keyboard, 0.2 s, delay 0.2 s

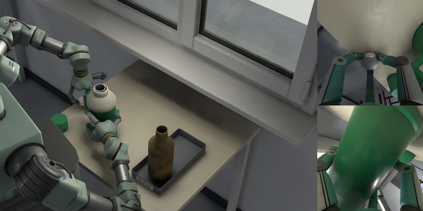R -206 1413 1413, -39 18 91, -92 1 -39, 102, tips 0 -83 143, 30 37 148, -31 34 146. L -278 1469 1567, 0 100 0, 70 0 -72, 35, tips 0 24 146, 22 -13 146, -24 -14 146. Base. Camera 1509, 2 69 72, 100 -3 0

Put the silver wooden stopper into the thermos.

R> x15 L> d3 r45 s4 x15
